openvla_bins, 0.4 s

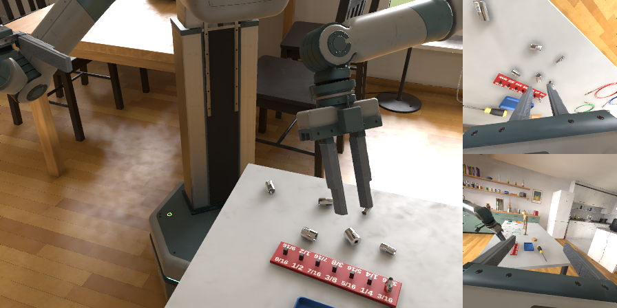R -299 -109 666, 80 39 -45, -59 46 -66, 128. L 202 82 767, 18 98 8, 94 -20 29, 37. Camera 1373, -1 -83 -56

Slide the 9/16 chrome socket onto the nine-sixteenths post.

128 128 128 128 128 128 255 128 136 132 128 128 128 74
